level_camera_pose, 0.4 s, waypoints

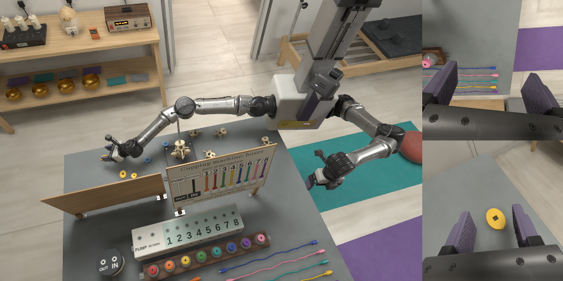R -476 1201 679, -89 46 7, 8 0 100, 54. L 503 975 432, 0 100 0, 100 0 6, 94. Base. Camera 1258, 5 84 54, 100 -5 0
R381800420411546507508500600054 L626744358500600500600500506094 B500500500

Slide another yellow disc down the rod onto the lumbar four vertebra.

R375809420
